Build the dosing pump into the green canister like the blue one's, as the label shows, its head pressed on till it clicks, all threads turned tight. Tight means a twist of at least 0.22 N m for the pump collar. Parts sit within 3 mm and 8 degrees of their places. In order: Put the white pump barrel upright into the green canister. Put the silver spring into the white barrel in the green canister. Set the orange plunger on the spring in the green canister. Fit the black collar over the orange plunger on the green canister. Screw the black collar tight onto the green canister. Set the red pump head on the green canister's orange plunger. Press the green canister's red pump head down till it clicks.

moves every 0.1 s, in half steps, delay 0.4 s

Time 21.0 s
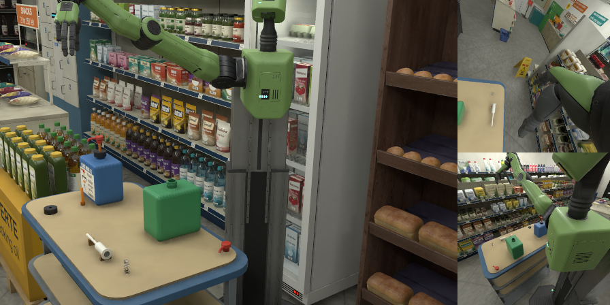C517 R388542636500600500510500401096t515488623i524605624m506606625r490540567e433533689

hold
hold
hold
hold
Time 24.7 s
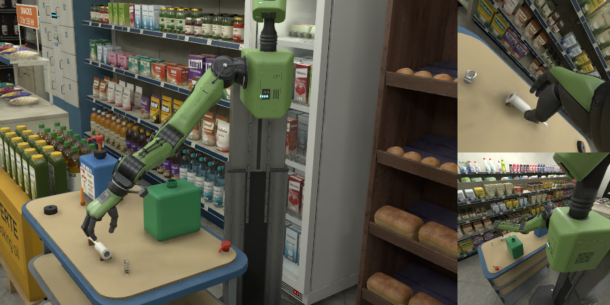C517 R407678611491597524419507441042t515518625i524575625m506575625r490540566e450625686

R497502497508504493500
R493504496517506487500
R493506496520506482500
R494508499519504479500
R494516501510500482500
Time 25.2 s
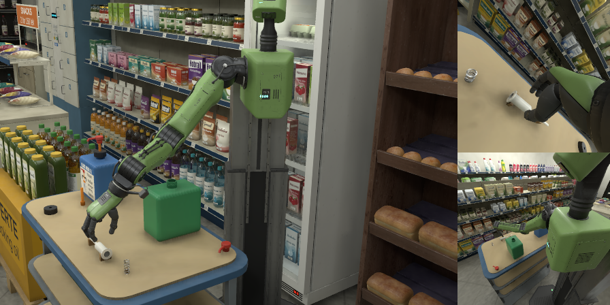C517 R407678611493596526419510442042t515518625i524575625m506575625r490540566e451624684

R495528503502496488500
R499538504496496499500
R502542502492498509500
R502536502490498510500
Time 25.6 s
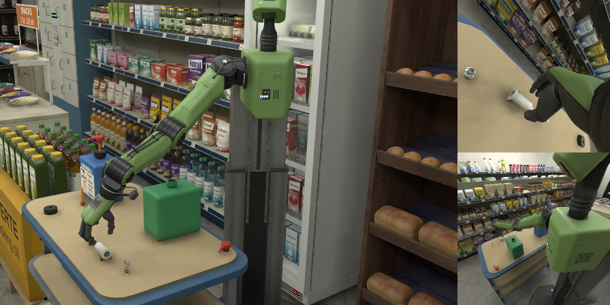C517 R406680611507592537421528446042t515518625i524575625m506575625r490540566e453610671

R502524502492498509500
R500512502495500505500
hold
R500500500
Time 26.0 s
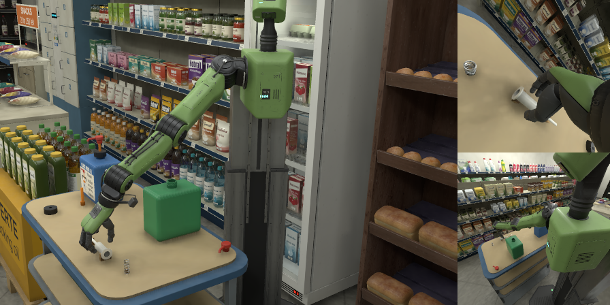C517 R406689611504594533421523443042t515518625i524575625m506575625r490540566e454614673

hold
Rt500506500i500496500m500496500
Rt500507499i500495500
Rt500507500m500496500
Rt500505500i500495500m500496500
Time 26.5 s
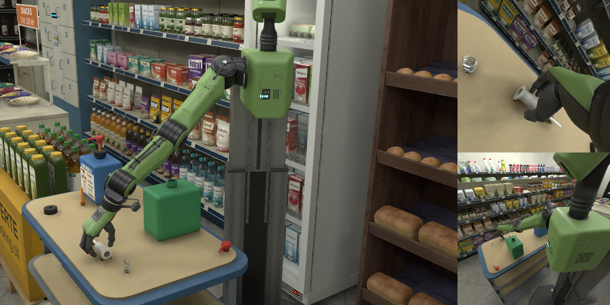C517 R406690611502595531421520442042t515518625i524575625m506575625r490540566e454617675

Ri500496500m500496500
Rt500504500i500495500m500496500
Rt500504500i500495500m500496500
Rt500505500i500495500m500496500
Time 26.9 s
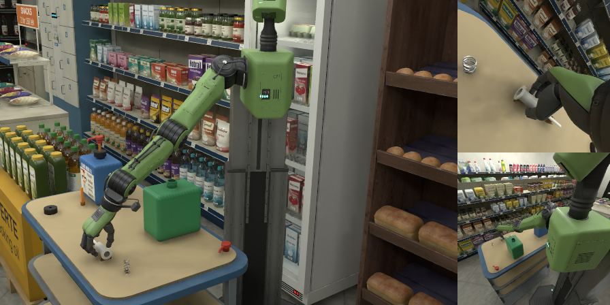C517 R406690611502595531421520442030t515525624i524570625m506571625r490540566e454617675

Rt500500499i499500500m500496500
Rt500501499i499499500m501500500
Rt500507498i499497499m500498499r500500499
Rt501513497i499494498m500496498r500500497
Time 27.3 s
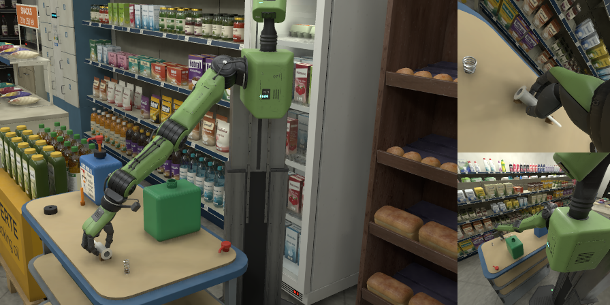C517 R406690611502595531421520442022t515528625i524565626m506566625r490540566e454616675

R500498500t501516496i499492498m499494498
R500490500500502500500m500494498r500500497
R498478498500504502500r500500497
R498464498500506502500
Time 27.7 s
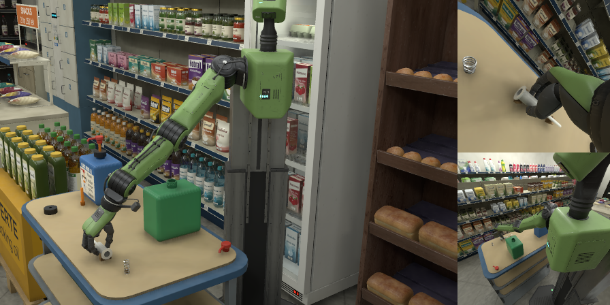C517 R406690611502595531421520442020t515529624i523565625m506565625r490540565e454616675

R500454500502508502500r500500497
R502452502502508502500
R503460503500508502500r500501497
R502476502500504502500
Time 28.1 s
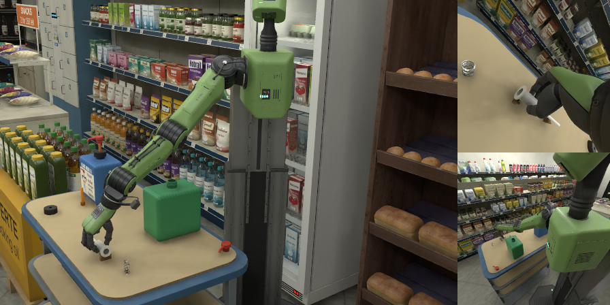C517 R405686611502595531419520445019t515530624i523565625m507565625r490540561e453617676

hold
Rt502513496m499493497r500501498
hold
R500500498
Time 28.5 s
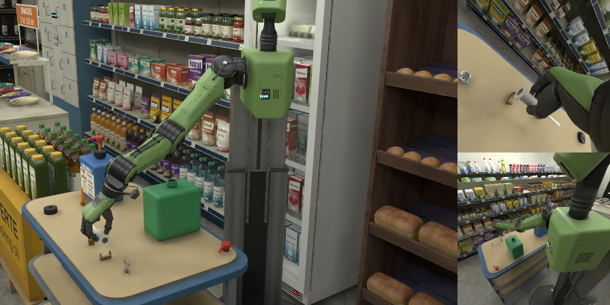C517 R406678611502595531416518449019t515530624i524564625m507565625r490541558e452618678

R493502492491498504500
R484504488484498509500
R475506484475496513500
R470506479468494516500
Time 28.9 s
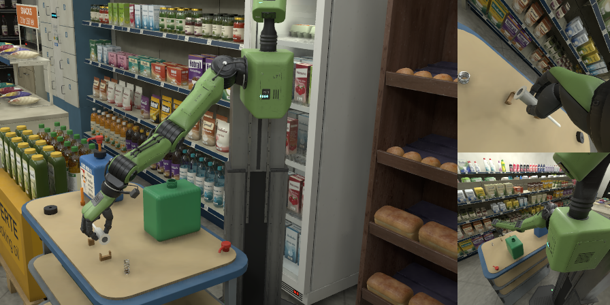C517 R405678611502595531416518449019t515530624i524565625m506565625r490542556e452618678

R470506479466492515500
R473502484466492513500
R474498488467490511500
R477496491465490511500i499492497m500495498r500501499
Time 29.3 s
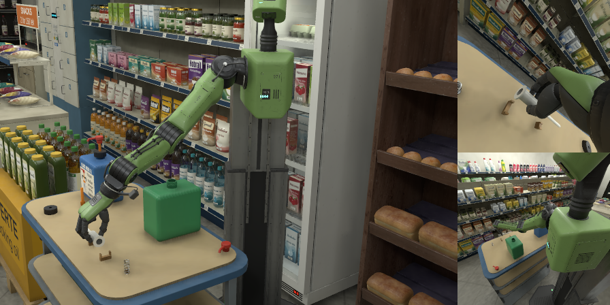C517 R401679608494598518416504445019t515530624i524565626m506565624r490542556e450621682

R479494493463488509500
R482490498466486507500
R487488503466484505500
R490484508467482501500
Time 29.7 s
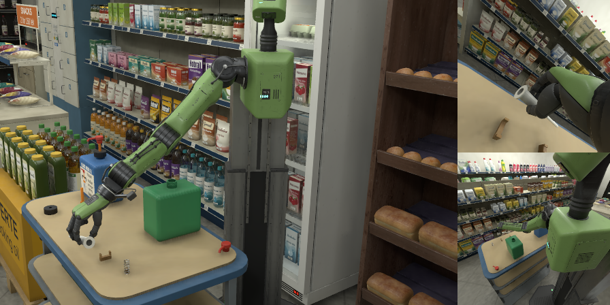C517 R394679603483598488422479441019t515530624i524564625m506564624r490542556e445626693

R493482513469480500500
R497478516470478498500
R502474519473474494500
R508470522475472493500
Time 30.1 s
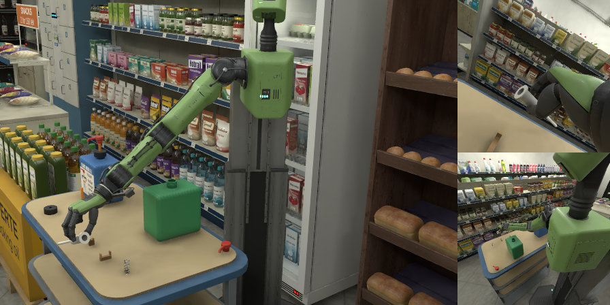C517 R391676603483591462430462440019t515530624i524564625m506564624r490543555e439626705

R513468523480472490500
R518464522482470488500
R524460523484468486500
R528458522489468485500
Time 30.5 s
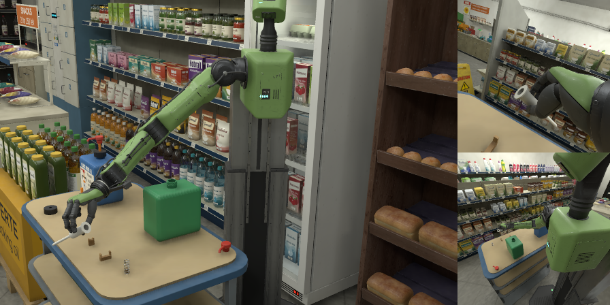C517 R391670606495581442440451437019t515530624i524564625m506564624r490543555e431622716

R532454521491468486500
R537452520493466484500
R541452519495466485500
R543452517497466485500
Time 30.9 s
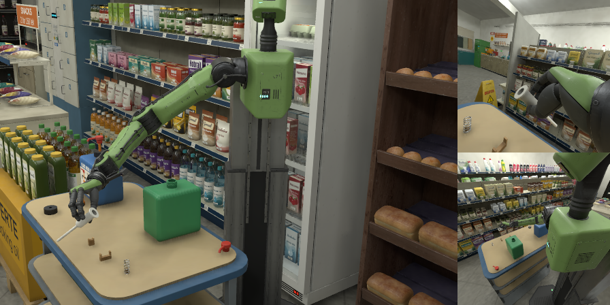C517 R397662610517574434450449430019t515530624i524564625m506564624r490543555e424614723

R545450518499466484500
R549450521503466484500
R551452521505466485500
R553454521505466485500
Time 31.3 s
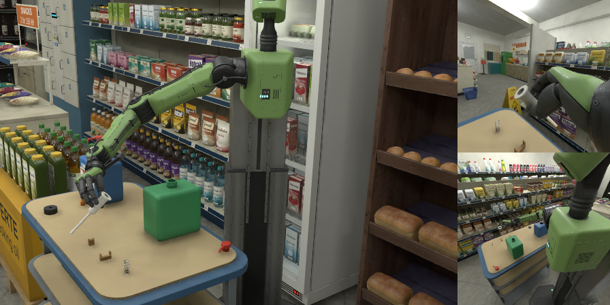C517 R406651614541568439464451421019t515530624i524564625m506564624r490543555e419604725

R552456523505466485500
R551456527507466485500
R553458530511466486500
R553460532513466486500
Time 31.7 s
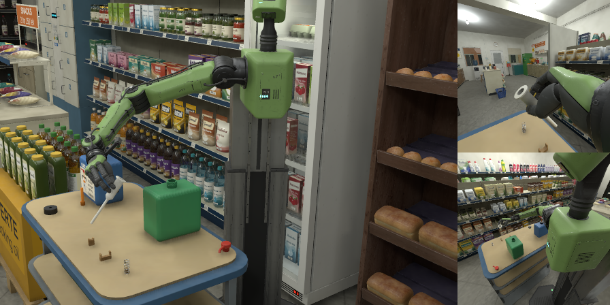C517 R418641619562563454479457412019t515530624i524564625m506564624r490543555e415594724

R550464533513468486500
R550464535513468486500
R547466537515468489500
R545468538517468489500
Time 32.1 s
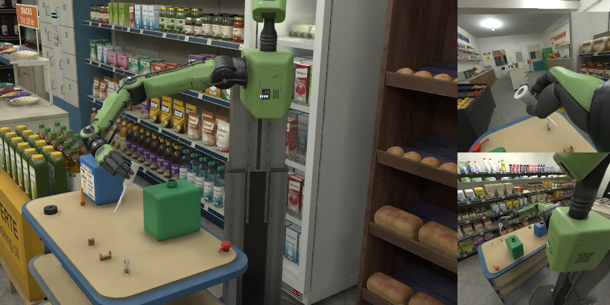C517 R430632626578558477498465406019t515530624i524564625m506564624r490543555e413585722

R542470542519468488500
R542470542519470488500
R538470543521470490500
R536472544521470490500
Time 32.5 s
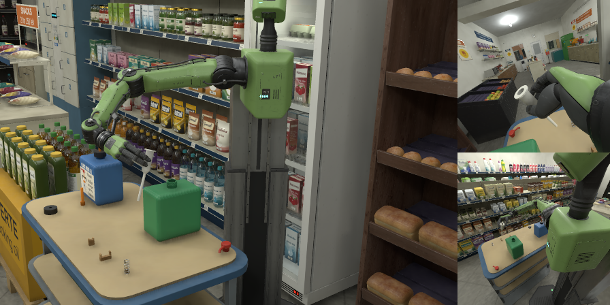C517 R440624635585552502518475405019t515530624i524564625m506564624r490543555e413578719

R533476546522472490500
R529478545522472492500
R524482540522476494500
R519490535520482494500
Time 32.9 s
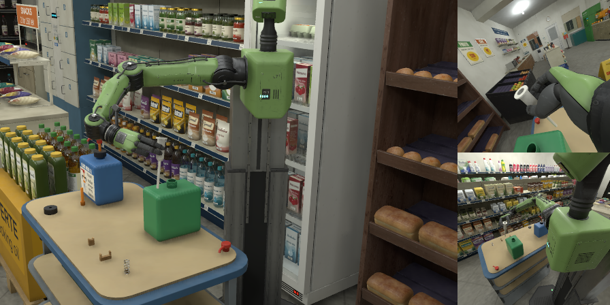C517 R449618645586543529538487408019t515530624i524564625m506564624r490543555e413572716

R513500525517488496500
R508508518513494499500
R506506509506498499500
hold
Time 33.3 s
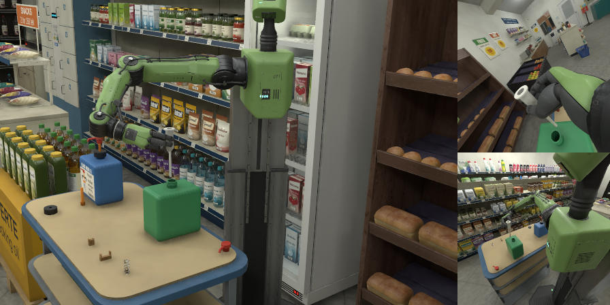C517 R454614655581532550553498415019t515530624i524564625m506564624r490543555e414567713

R500500500
hold
hold
R498492500496496501500
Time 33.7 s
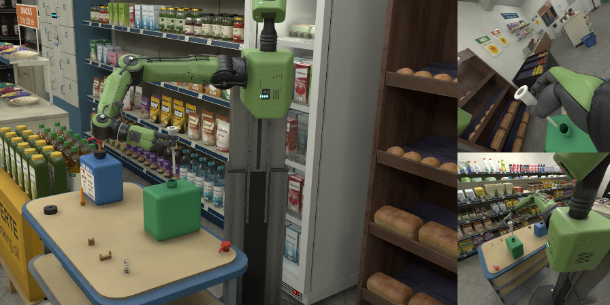C517 R455615657580528554555503417019t515530624i524564625m506564624r490543555e414567712

R496484499491492502500
R497484497489492504500
R497490497491494502500
R498506500497500503500
R498518500502504502500
R500516500
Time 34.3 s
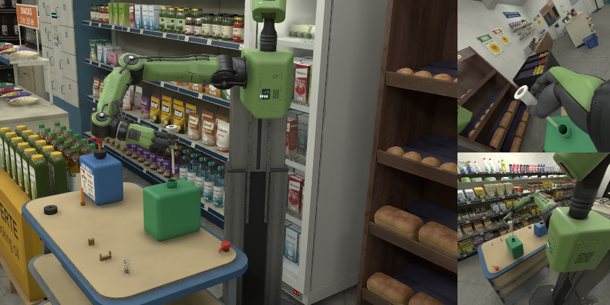C517 R454613657577531555558500419019t515530624i524564625m506564624r490543555e414565711

hold
hold
hold
R500510500500504500500
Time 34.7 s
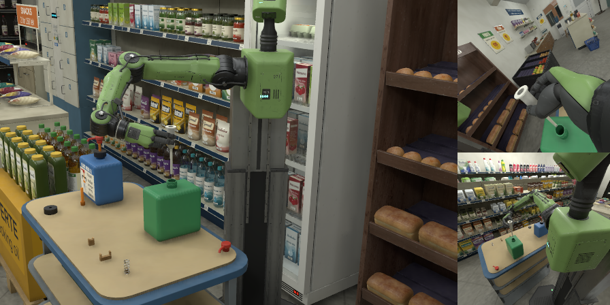C517 R454615657577534554558500418019t515530624i524564625m506564624r490543555e414565711

R500524502500508500500
R500544502500514500500
R499558504500518500500
R499564506500522500500
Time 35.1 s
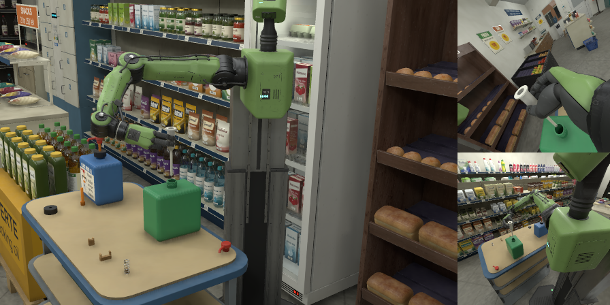C517 R454616657578534553557500418019t515530624i524564625m506564624r490543555e414566711

R499566504500524500500
R499566504500526502500
R499564504500526502500
R499556504500524500500
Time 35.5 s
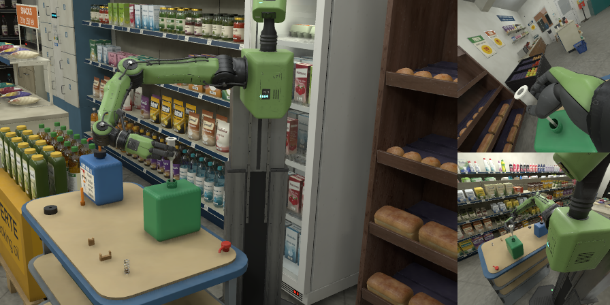C517 R454627657584534543546500411019t515530624i524564625m506564624r490543555e413573716

R500544502500520500500
R500530502500514500500
R500520500500510500500
R500510500
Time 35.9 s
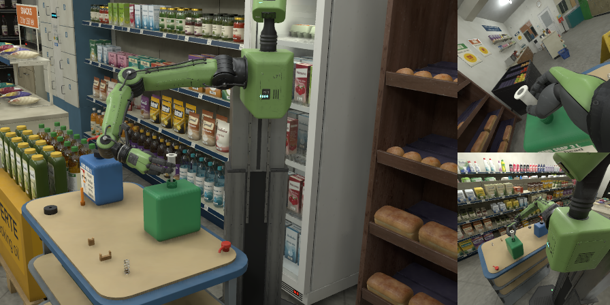C517 R454641658590534526528500404019t515530624i524564625m506564624r490543555e413582723

hold
hold
Rt501507498i499496499m500498499
Rt500501500i500499500m500499500
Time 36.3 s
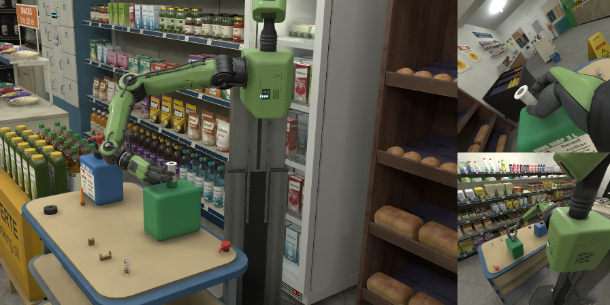C517 R454646658592533519520500402019t515530624i524564625m506564624r490543555e413586727

Rt500499500i500502500m500502500
Rt500497500i500503500m500503500
Rt500497500i500504500m500504500
Rt500491500i500508500m500508500r500499503
Rt500490500i500509500m500509501r500498506
Rr500497507
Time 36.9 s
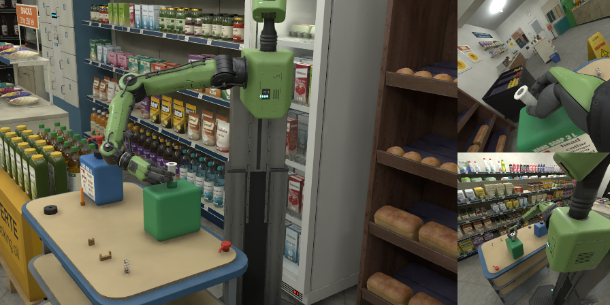C517 R454646658592534519520500402022t515528624i524566625m506566624r490543555e413586727

Rr500498506
Rr500499505
hold
hold
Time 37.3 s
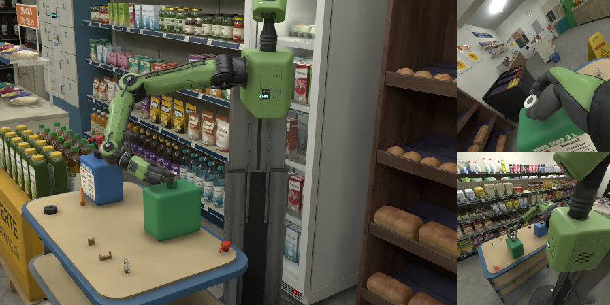C517 R454645658592534519520500402040t515520624i524575625m506574625r490541559e413586727

R500494500496498499500
R500486498488496498500
R500476498478492495500m500501500
R502468500473488494500
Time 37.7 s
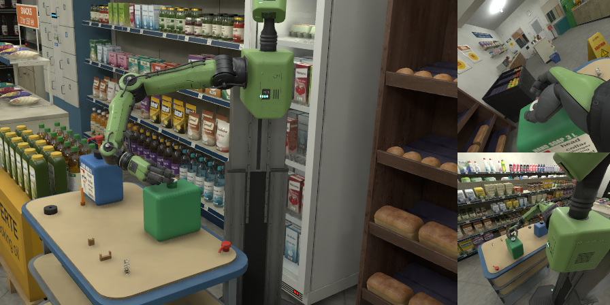C517 R454645658592534519520500402044t515517624i524576625m506576625r490540565e413586727

R500466498469490493500
R497470493466494495500
R494480482465502499500
R489492467469510504500
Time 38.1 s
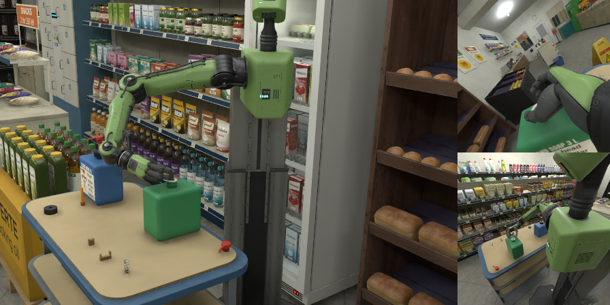C517 R454643658592534519523491403044t515517624i524576625m506576625r490540566e413587727

R485502456474518507500
R482508449478524510500
R481514447479528510500
R479516444481530512500
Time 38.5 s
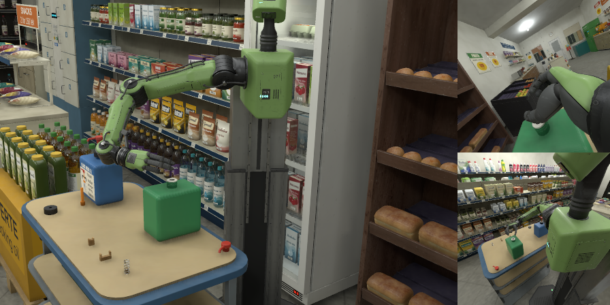C517 R453637654592536512526464410045t515517624i524576625m506577625r490540566e414593728

R475518444485530513500
R473518443487532512500
R471520443487532512500
R469518444489532514500
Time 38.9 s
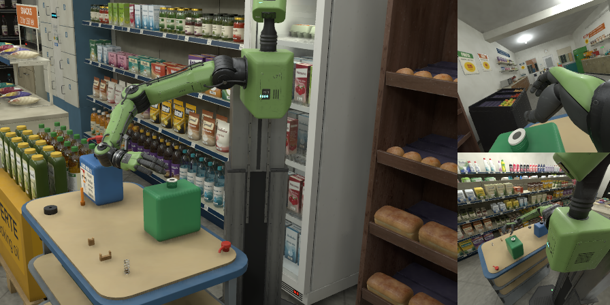C517 R448639643590543489513451414045t515517624i524577625m506577625r490540566e416599728

R467520444493534513500
R467520446493534513500
R464520447495534513500
R464520447495534513500
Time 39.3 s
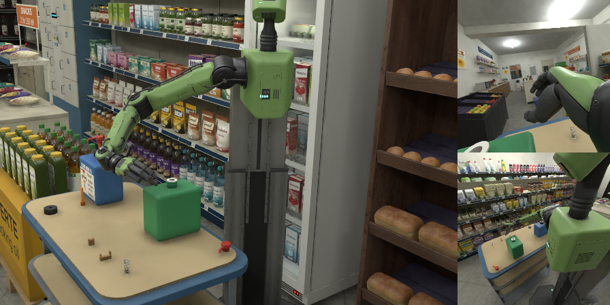C517 R442643629580549464498443418045t515517624i524577625m506577625r490540566e419605728

R464520449497534514500
R464520449499534512500
R463520451501534513500
R463522453503534513500
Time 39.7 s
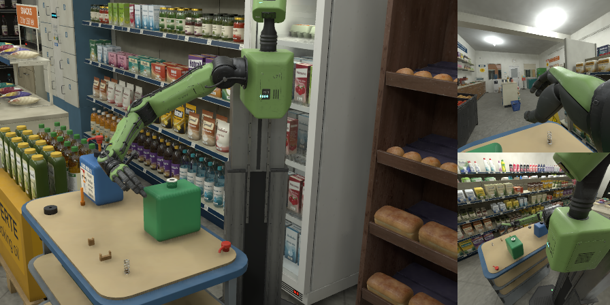C517 R434647619566553447486439422045t515517624i524577625m506577625r490540566e421610727

R465522454504534511500
R467524454506534509500
R470524457510534510500
R474524460514534511500
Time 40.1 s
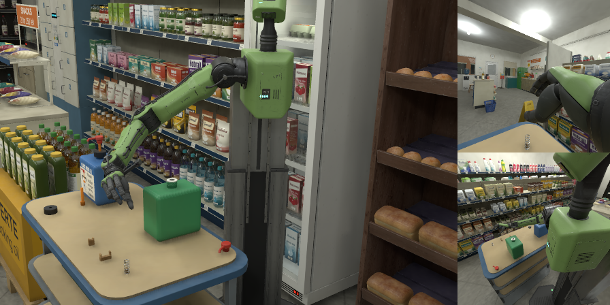C517 R424652606542559431471437428045t515517624i523577625m506577625r490540566e427618722

R477524462516532510500
R481526465517530506500
R486526468520528504500
R492524470523528505500
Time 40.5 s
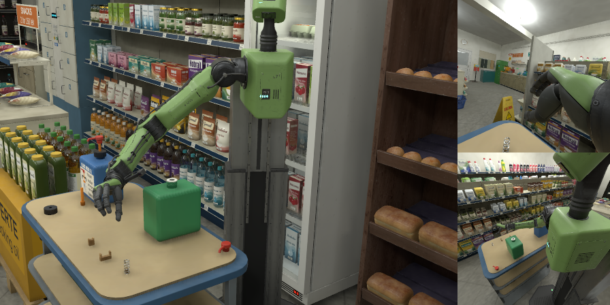C517 R417657597519566427458438434045t515517624i523577625m506577625r490540566e433625716

R498522473528524504500
R505520478528522502500
R512518482531520500500
R517514485533516499500
